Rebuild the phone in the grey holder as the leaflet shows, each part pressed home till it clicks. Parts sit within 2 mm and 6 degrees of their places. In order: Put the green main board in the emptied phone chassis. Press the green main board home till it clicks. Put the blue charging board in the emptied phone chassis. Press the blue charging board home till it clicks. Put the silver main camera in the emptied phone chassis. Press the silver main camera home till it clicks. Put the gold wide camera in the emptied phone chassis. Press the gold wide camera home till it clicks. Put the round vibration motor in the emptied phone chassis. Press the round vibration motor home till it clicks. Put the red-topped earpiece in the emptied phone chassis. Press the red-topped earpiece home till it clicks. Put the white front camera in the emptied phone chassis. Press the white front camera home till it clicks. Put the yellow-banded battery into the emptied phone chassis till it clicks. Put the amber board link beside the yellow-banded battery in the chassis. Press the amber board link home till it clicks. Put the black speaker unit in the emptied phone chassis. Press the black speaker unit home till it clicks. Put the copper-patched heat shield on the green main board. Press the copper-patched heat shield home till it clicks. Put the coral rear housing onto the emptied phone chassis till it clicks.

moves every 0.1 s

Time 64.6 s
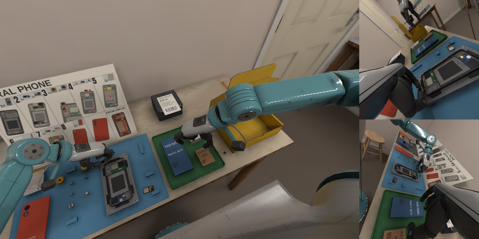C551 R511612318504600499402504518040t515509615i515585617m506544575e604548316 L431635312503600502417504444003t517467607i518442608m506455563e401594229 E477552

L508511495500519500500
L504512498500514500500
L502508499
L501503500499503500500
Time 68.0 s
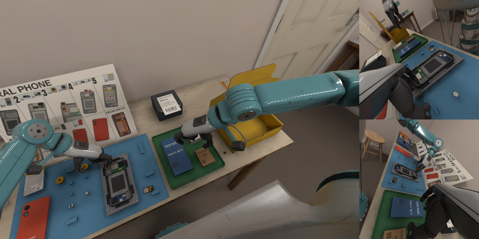C551 R511612318504600499402504518040t515509615i515585617m506544575e604548316 L425635306492597479408484464039t515490615i515416617m506457574e399587241 E477552

L500506499
L500509498
L500510498
L499511498
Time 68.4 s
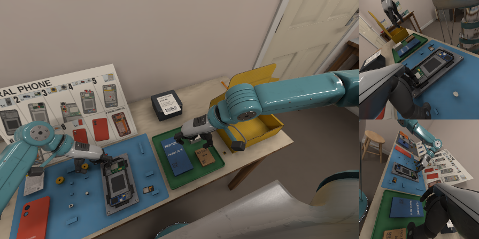C551 R511612318503600499402504518040t515509615i515585617m506544575e604548316 L425637306492598480408485464038t515490616i516417616m506457574e399588240 E477552

L498511497i499498501
L498510497i499497502
Li499496502
hold
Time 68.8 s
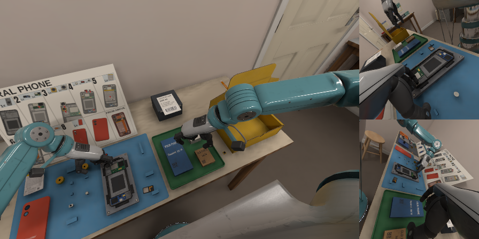C551 R511612318503600499402504518040t515509615i515585617m506544575e604548316 L425637307494598481408487464038t515491615i515418615m506457574e399588240 E477552

Li499495503
hold
R501501501t500503496i500497496 L498507497i499494503
R506503502500502500500t501508491i501491491 L498497497500500501500
R513507504500504500500t501512492i501488492 L497485496502499500500i499493503
R522511506501510501500t501511495i501489495 L490478488504498499500
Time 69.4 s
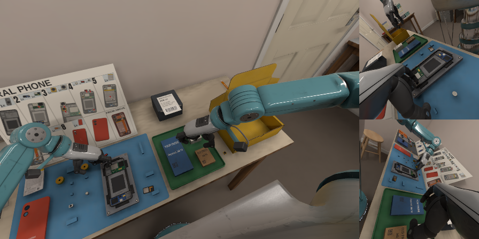C551 R514613319503600499402504521028t516517608i516576609m506544575e607548314 L425635305494598482408488463041t515491615i514413618m506457574e398588238 E477552

R530515507501517501500t501510498i501491499 L480477478505496498500i500502499
R536519509502522502500t501509499i501492500 L470484467507495498500i501504499
R539521510503525502500 L465489462508495497500i501504499
R542523511503527501500t501505500i501495500 L464494461508495497500
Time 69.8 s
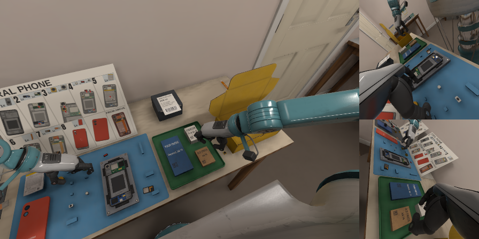C551 R528621323501600501412500548012t517528606i517566608m506544575e616546303 L414628294498600492410495456040t515490616i515415617m506457574e389585220 E477552

R542524511503528501500t500499500i500499499 L467496464507495498500i500501499
R538524510503526501500t500497499i501496498m500500499 L474497472505497499500
R532524508503523501500t500498500i500498500m500500499 L481498481503498500500
R521522506502516501500t500501500i500500501m500499500 L490500490501499500500
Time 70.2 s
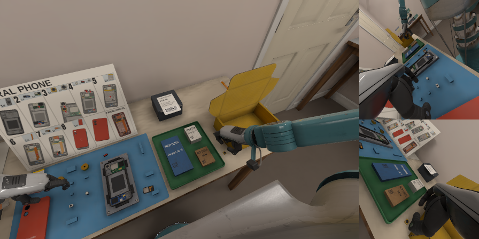C551 R543631327500600504436497577011t517527606i518562607m506544574e621545297 L403626282500600500413500451039t515490616i515416616m506457574e385579203 E477552

R510518504501510500500t500503500i500499500m500500499
R503510502t500502500i499500500m500500501
Ri500498499
Rt501503499i501496499m500500499 L500500500
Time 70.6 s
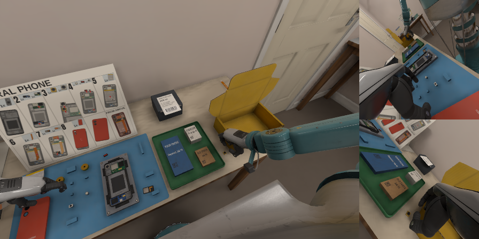C551 R546635328500600505443496582008t517530606i518562608m506543574e620547297 L402626281500600500413500451039t515490616i515416616m506457574e384579201 E477552

Rt500501500i500500501m499500500
Rt500501500i500501500m500500501
Rm500500501
Ri500501500
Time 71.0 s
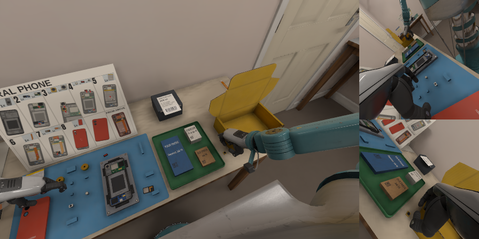C551 R546635328500600505443496582006t518531606i518562607m506543574e620547298 L402626281500600500413500451039t515490616i515416616m506457574e384579202 E477552

R499500500
hold
hold
hold
R500508500500501500500
